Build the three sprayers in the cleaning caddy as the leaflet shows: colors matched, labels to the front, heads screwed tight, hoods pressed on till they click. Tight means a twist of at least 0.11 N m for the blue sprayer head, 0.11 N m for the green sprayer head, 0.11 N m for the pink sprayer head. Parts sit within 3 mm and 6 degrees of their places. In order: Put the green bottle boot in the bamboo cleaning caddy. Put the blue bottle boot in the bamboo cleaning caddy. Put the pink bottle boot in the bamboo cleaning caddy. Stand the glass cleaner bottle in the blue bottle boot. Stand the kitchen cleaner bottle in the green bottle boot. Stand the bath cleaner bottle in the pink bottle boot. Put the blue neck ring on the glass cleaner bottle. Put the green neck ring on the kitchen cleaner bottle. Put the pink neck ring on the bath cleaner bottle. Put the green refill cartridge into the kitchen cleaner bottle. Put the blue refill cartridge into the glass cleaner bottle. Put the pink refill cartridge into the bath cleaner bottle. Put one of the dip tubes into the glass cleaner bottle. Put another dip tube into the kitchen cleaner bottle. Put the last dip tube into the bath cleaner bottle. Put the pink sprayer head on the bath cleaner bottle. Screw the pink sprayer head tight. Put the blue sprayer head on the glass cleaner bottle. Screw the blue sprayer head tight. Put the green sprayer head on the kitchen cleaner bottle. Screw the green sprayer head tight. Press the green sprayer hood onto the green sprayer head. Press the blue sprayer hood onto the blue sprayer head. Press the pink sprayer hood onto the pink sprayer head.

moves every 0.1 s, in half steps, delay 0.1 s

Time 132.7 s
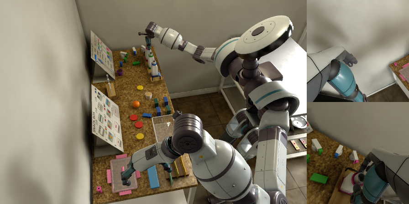C547 R484815703499599485491515598023t524528634i526587635m509555579e587785635 L492693344500600500598500521119t521514652i530370654m506370654e593719323

Rm500500507
Rm500500507
R500488500m500500507
R496462501500498500500m500499506
R474458500502492500500i500501501m500500505
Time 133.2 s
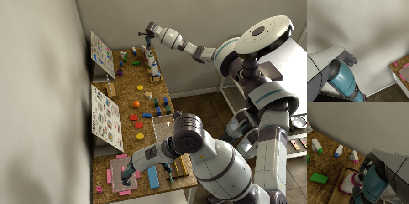C547 R484814703499599485491515598030t524523634i525592635m509555588e587785635 L492693344500600500598500521119t521514652i530370654m506370654e593719323

R431486498504478499500
R397524497509466497500
R381540498510460500500
R379548496510460504500
R381550496509460506500
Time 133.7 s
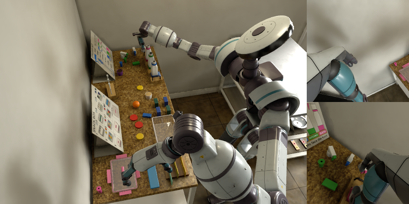C547 R466813703503599489470511595031t524523634i525593636m509555593e575777636 L492693344500600500598500521119t521514652i530370654m506370654e593719323

R389548495509462506500
R401544495509466506500
R414542495507470505500
R427538498507476505500
R443532499505482505500
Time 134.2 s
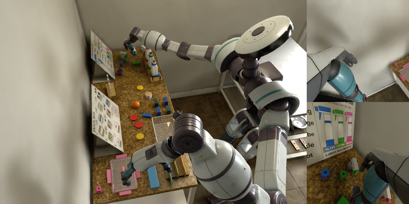C547 R439826703504600496442505581031t524523634i525593636m509555593e553771628 L492693344500600500598500521119t521514652i530370654m506370654e593719323

R462530498503486505500
R476522500503492505500
hold
R496504499
hold
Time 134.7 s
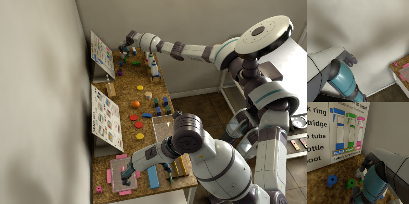C547 R429832703501600499433502574031t524523634i525593636m509555593e543767623 L492693344500600500598500521119t521514652i530370654m506370654e593719323

hold
hold
R500518500500498500500t500502499i500498499
R500534498t500501500i500499500
R498544498t500503499i500497499m500500499
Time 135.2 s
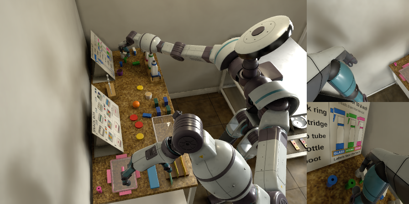C547 R429833703501600499433501574030t524523634i525593636m509555593e543768623 L492693344500600500598500521119t521514652i530370654m506370654e593719323

R498540500t500501500i500499500m500499500
R500532502t500500501i499500500m500499500
R500522500t500503499i500497499m500500499
R500512500t500502500i500499500m500501500
Rt500503499i500498499
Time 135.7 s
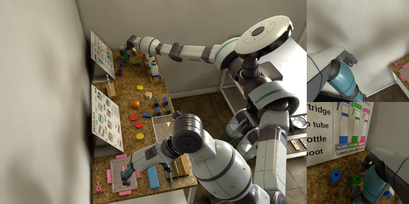C547 R429842702501600499433502574027t524525634i525591635m509554592e539767620 L492693344500600500598500521119t521514652i530370654m506370654e593719323

Rt499500500m500500501
hold
Rt500501500i500499500
Rt500504500i500496500
Rt500505500
Rt500504500i500496500
Ri500496500
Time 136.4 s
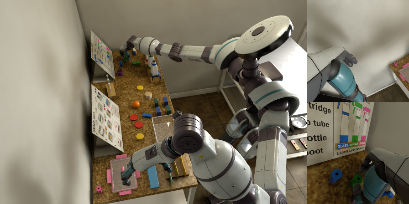C547 R429843702501600499433501574020t524530633i525586635m509554593e539767620 L492693344500600500598500521119t521514652i530370654m506370654e593719323

Rt500502500i500496501
Rt500502500i500496501
Rt500503500i500495500
Rt500503500i501495500
Rt500503500i501495500
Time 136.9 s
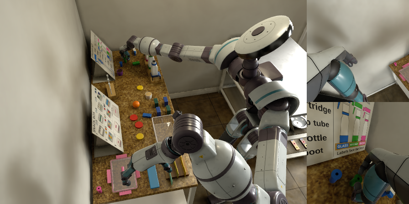C547 R429843702501600499433501574013t524534633i526580636m509554593e539767620 L492693344500600500598500521119t521514652i530370654m506370654e593719323

Rt500501500i500498500
Rt500500499i500499499m500500499
Rt500502499i500497498m500500497
R500500500m500499496
R500494500t501503499i501497499m500500496
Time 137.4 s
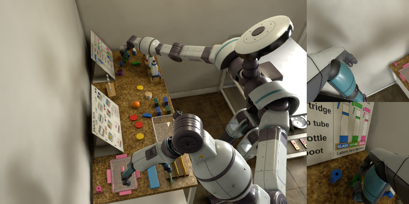C547 R429843702501600499433501574010t524535633i526577635m509554592e539767620 L492693344500600500598500521119t521514652i530370654m506370654e593719323

R502478498m500500496
R509458495500502500500t500503499i500497499m500500496
R524440490500506500500t500504499i500496499m500500496
R541430485500510500500t500505499i500495499m500500496e574538533
R556428479500514500500
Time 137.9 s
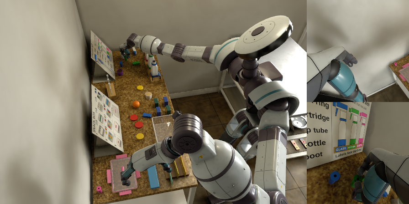C547 R431835701501600499434501575008t524536633i526576635m509554585e546771624 L492693344500600500598500521119t521514652i530370654m506370654e593719323

R566432473498516500500t501507498i501494498m500500497
R572436468498520498500
R583434465498522498500m500501497
R592430461498524498500
R598432458496526497500
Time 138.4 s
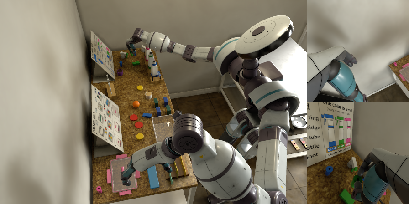C547 R448817695500600501447500585008t524536634i526576636m509555581e569780632 L492693344500600501598500521119t521514652i530370654m506370654e593719323

R598434458496526497500
R598440458496526497500
R594444459497526495500
R585454464499524496500
R574460468499520496500
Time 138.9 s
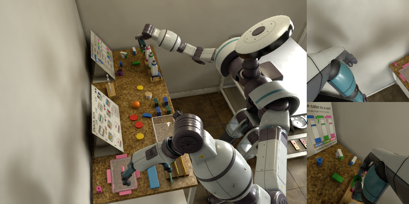C547 R474800684499600500468500595009t524536634i526575636m509555579e587787634 L492693344500600501598500521119t521514652i530370654m506370654e593719323

R566474473497518495500
R555484477497514495500
R539502484499510496500
R524510490498508498500
R511510496
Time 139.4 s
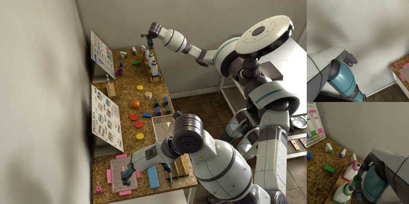C547 R489794677500600500481500598009t524536634i526575636m509555579e594792632 L492693344500600500598500521119t521514652i530370654m506370654e593719323

hold
R500502500500500498500
R500500500500500498500
R500500498502500500500
R501502496509498508500
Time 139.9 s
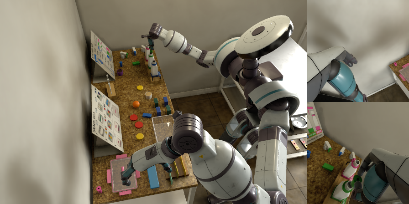C547 R491795676501600499483501599009t524536634i526575636m509555579e595792631 L492693344500600500598500521119t521514652i530370654m506370654e593719323

R503504492514498513500
R506506489517498517500
R504504489519498517500e543526485
R504506490517498517500e543524485
R503506492516500515500
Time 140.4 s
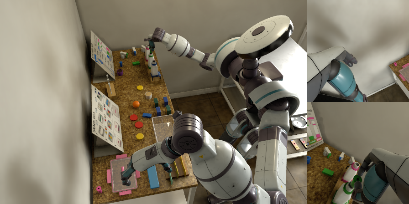C547 R491796675491599511482487598009t524536634i526575636m509555579e602798628 L492693344500600500598500521119t521514652i530370654m506370654e593719323

R503510496509500510500
R500510498
R500508500
R500508498
R500506498
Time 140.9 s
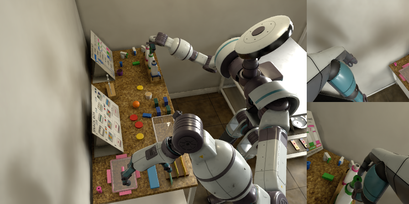C547 R491797674484597518483479596009t524536634i526575636m509555579e607801626 L492693344500600500598500521119t521514652i530370654m506370654e593719323

R500504498
R500502500494500499500
R499504504486500498500
R498502510480500497500
R496504511476500496500
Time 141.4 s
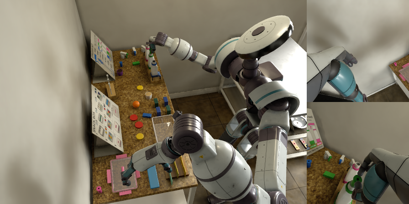C547 R491799674484598514483483597009t524536634i526575636m509555579e606801625 L492693344500600500598500521119t521514652i530370654m506370654e593719323

R498504514475500494500
R498506514477500494500
R498508510486500498500
R499510504
R502510500
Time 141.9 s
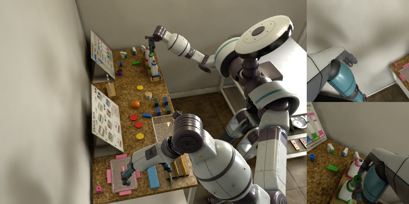C547 R491801676488599495483503598009t524536634i526575636m509555579e600800626 L492693344500600500598500521119t521514652i530370654m506370654e593719323

R500510500e506500503
R500512500
R500512500
R500510500
R500510500
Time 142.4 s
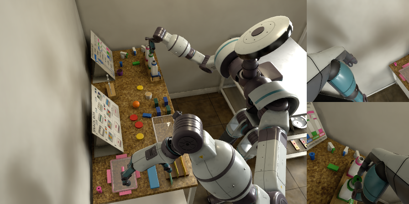C547 R491803676488599495483503598009t524536634i526575636m509555579e601801626 L492693344500600500598500521119t521514652i530370654m506370654e593719323

R500512500
R500512500
R500512500
R500512500
R500510500
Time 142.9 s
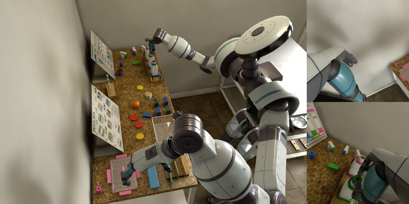C547 R491806676487599495483503598009t524536634i526575636m509555579e602802624 L492693344500600500598500521119t521514652i530370654m506370654e593719323

R500508500
R500504500
hold
hold
Rt502506497i501495498m500501499
Rt501503499i501498499m500500499
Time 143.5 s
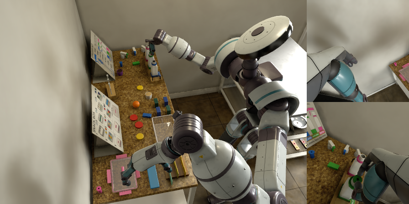C547 R491808676487599495483503598009t524536634i526575636m509555579e602803624 L492693344500600500598500521119t521514652i530370654m506370654e593719323

Rt499500500i500501500m500499500
Rt500499500m500499501
hold
Rt500498500i499501500
Rt500497500i500503500
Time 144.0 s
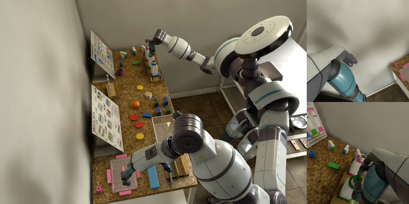C547 R491808676487599495483503598009t524536634i527576636m509555579e602803624 L492693344500600500598500521119t521514652i530370654m506370654e593719323

Rt500495500i499507500m500500504
Rt500492501i499510499m500500507
Rt500492500i499510499m500499509
Rt500495499m500500507
Rt500499499m500500506
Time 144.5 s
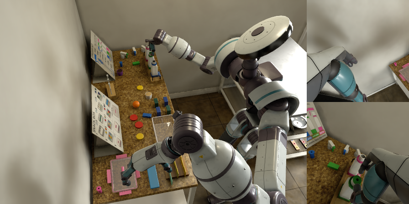C547 R491808676487599495483503598022t524527634i525586635m509554586e602802624 L492693344500600500598500521119t521514652i530370654m506370654e593719323

hold
R487490502
R471474503500498498500m500500501
R437480510501494496500
R408506515501492494500
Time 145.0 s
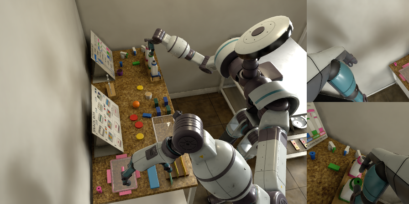C547 R488806676488599495482503598025t524527633i525589635m509554592e599801625 L492692344500600500598500521119t521514652i530370654m506370654e593719323

R387530519501490494500e418456517
R381540520503490494500
R381544520505490495500
R381548518505490497500
R386546517505490497500
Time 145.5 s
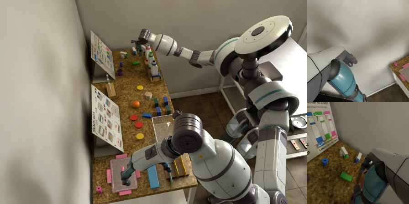C547 R461812681495600495474503597025t524527633i525589635m509554593e577789629 L492693344500600500598500521119t521514652i530370654m506370654e593719323

R388546515504490499500e406454482
R396546515504490499500e410448483
R406544516504492499500e410454470
R421540513504494499500
R432534509504494501500
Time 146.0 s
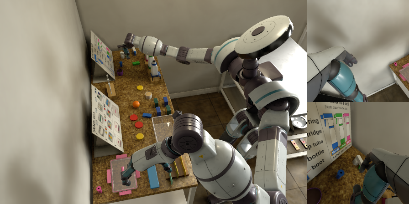C547 R434824686501600497466503594025t524527633i525589635m509554593e551777623 L492693344500600500598500521119t521514652i530370654m506370654e593719323

R446530505504494501500
R463526504
R477520502
hold
hold
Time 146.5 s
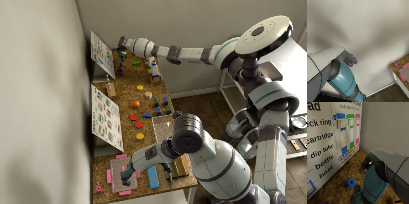C547 R421832687502600498463503593025t524527633i525589635m509554593e535769615 L492693344500600500598500521119t521514652i530370654m506370654e593719323

hold
R500504498
R500518498
R500534498502498500500
R500542500
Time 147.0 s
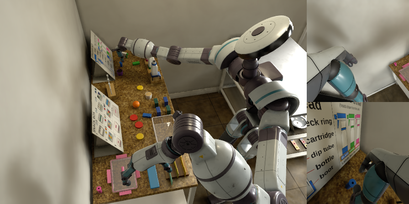C547 R421833687501600499463502593025t524527633i525589635m509554593e535770614 L492693344500600500598500521119t521514652i530370654m506370654e593719323

R498540500
R498532500
R500522500
R502510500
R502504500
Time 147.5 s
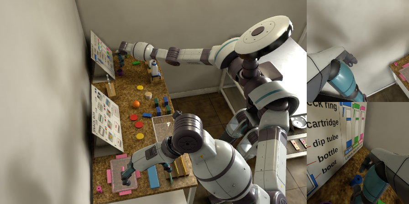C547 R421842687501600499462501592025t524527633i525589635m509554593e533771612 L492693344500600500598500521119t521514652i530370654m506370654e593719323

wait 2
Rt500502500i500499500
Rt500505500i500496500
hold
Rt500504500i500496501
Ri500496501
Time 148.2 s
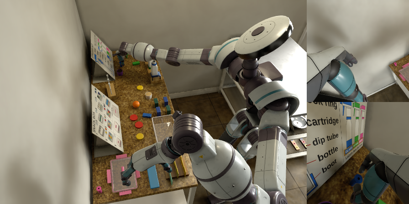C547 R421843687501600500462501592020t524530633i525586635m509554593e533771612 L492693344500600500598500521119t521514652i530370654m506370654e593719323

Ri501495500
Rt500502500i501495500
Rt500503500i501495500
Rt500503500i500495500
Rt500503500i500495500
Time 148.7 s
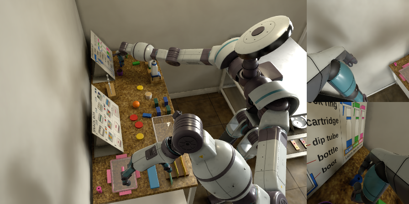C547 R421843687501600500462501592013t524534633i526580636m509554593e533771612 L492693344500600500598500521119t521514652i530370654m506370654e593719323

Rt500499500i500499500
Rt500501499i500498499m500500499
Rt500502498i500497498m500500497
R500500500m500499496
R500496500t500503499i501496499m500500496
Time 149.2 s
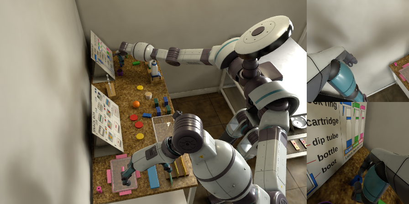C547 R421843687501600500462501592010t524535633i526577635m509554591e533771612 L492693344500600500598500521119t521514652i530370654m506370654e593719323

R509482495m500500496
R518466491t500503499m500500497
R538456482t500505499i500496499m500500496
R551454472498498502500i500495498m500500496
R565452464t501506498i501494498m500500496e592546542
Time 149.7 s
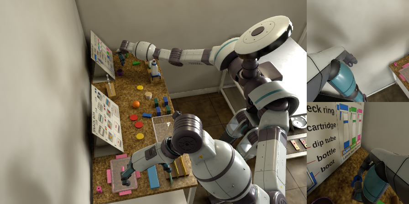C547 R425837686501600500462500593008t524536633i527575635m509554585e541776616 L492693344500600500598500521119t521514652i530370654m506370654e593719323

R576444460498496500500e592548532
R585442456t501507498i501494498m500501497e594542530
R594440451498496498500e596532533
R598438450e592522534
R600436450
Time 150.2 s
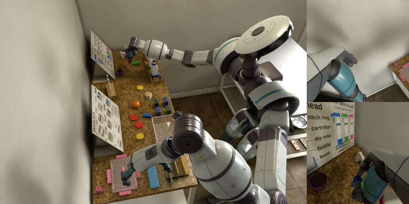C547 R445822675499600501460499592008t524536634i527575636m509555580e567788626 L492693344500600501598500521119t521514652i530370654m506370654e593719323

R600438448497496495500
R598436448
R596438447496496497500
R596442449t501507497m500501499e570500518
R594448451499498496500e566496519
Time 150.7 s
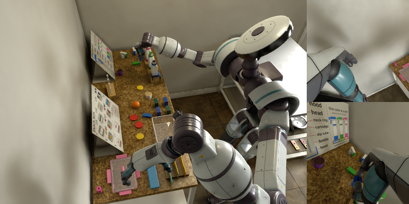C547 R470805662499600501457499590008t524536634i527575636m509555580e589793630 L492693344500600501598500521119t521514652i530370654m506370654e593719323

R587452456499496496500e555500509
R576464460e545510499
R563472466
R553488473
R538500480498498498500
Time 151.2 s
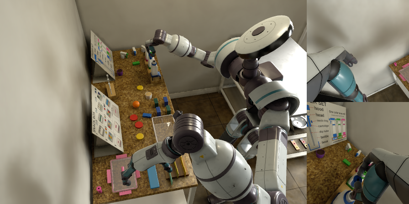C547 R491794651499600501455499589009t524536634i527575636m509556579e604794631 L492693344500600500598500521119t521514652i530370654m506370654e593719323

R524508488
R511508494
hold
hold
hold
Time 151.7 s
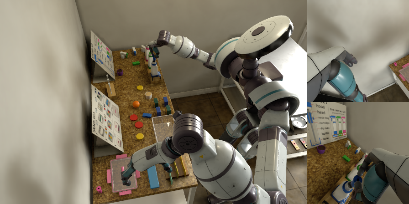C547 R497795648500600500454500589009t524536634i527575636m509556579e608797630 L492693344500600500598500521119t521514652i530370654m506370654e593719323

R503502496503500507500
R507506493507498517500
R510508491510498526500
R510508490511498530500
R508508491508498522500
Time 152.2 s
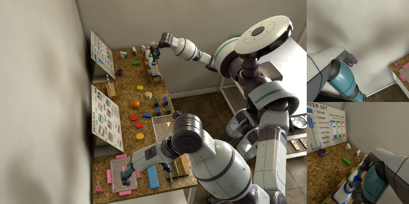C547 R497796647490599504454492588009t524536634i527575636m509556579e614801626 L492693344500600500598500521119t521514652i530370654m506370654e593719323

R505508497
R500508500502500502500
R498510500
R498508498
R500504498
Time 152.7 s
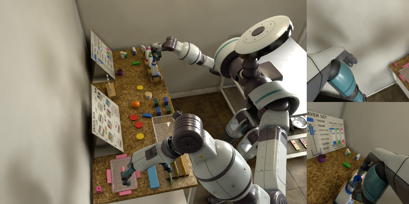C547 R498798646481598508455484588009t524536634i527575636m509556579e620806621 L492693344500600500598500521119t521514652i530370654m506370654e593719323

R502502498496500499500
R500504502490500496500
R497504508485500491500e482490511
R494504511482500489500e473486516
R494504513480500488500
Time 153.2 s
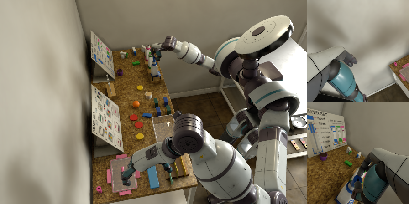C547 R498799646483599503454490588009t524536634i527575636m509556579e618805621 L492693344500600500598500521119t521514652i530370654m506370654e593719323

R494506513476500488500
R494506509481500491500
R497506506
R500510502498500498500
R500510500
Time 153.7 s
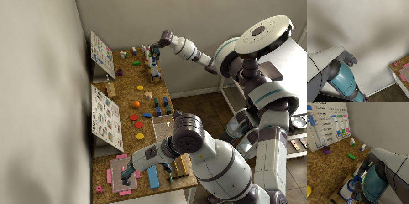C547 R497800648491599487454508589009t524536634i527575636m509556579e612803623 L492693344500600500598500521119t521514652i530370654m506370654e593719323

R500512500
R500512500
R500512500
R500510500
R500510500
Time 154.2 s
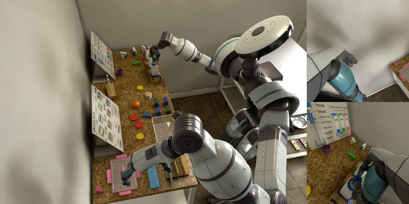C547 R497803648492599487454508589009t524536634i527575636m509556579e612804623 L492693344500600500598500521119t521514652i530370654m506370654e593719323

R500510500
R500512500
R500512500
R500512500
R500510500
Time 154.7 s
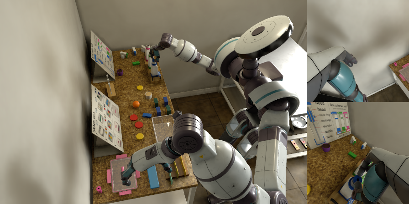C547 R497806648492599487454508589009t524536634i527575636m509556579e613805622 L492693344500600500598500521119t521514652i530370654m506370654e593719323

R500508500
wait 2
Ri501495498
Rt500503499i500497499
Rt500499500i499500500
Ri500501500
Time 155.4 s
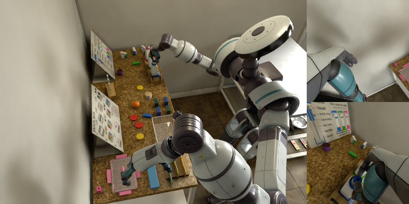C547 R497808648492599487454508589009t524536634i526575636m509556579e614806621 L492693344500600500598500521119t521514652i530370654m506370654e593719323

Rt500499500
Rt500499500i500502500
Rt500498500i500502500
Rt500495500i499506500m500500501
Rt500492501i499510499m500499506
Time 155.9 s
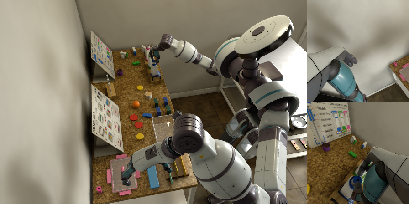C547 R497808648492599487454508589012t524534634i526577636m509556579e614806621 L492693344500600500598500521119t521514652i530370654m506370654e593719323

Rt500490501i498512499m500498509
Rt500494500m500498509
Rt500499499m500500507
Ri500501500m500500505
R498486489500498500500
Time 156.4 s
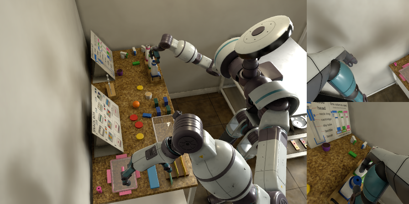C547 R497808648492599487454508589026t524526634i525590635m509554590e614806621 L492693344500600500598500521119t521514652i530370654m506370654e593719323

R492464474500494500500t500501499m500500502
R483454444502488500500e475482518
R471462410502480498500
R465474386502474498500
R458480375500470498500
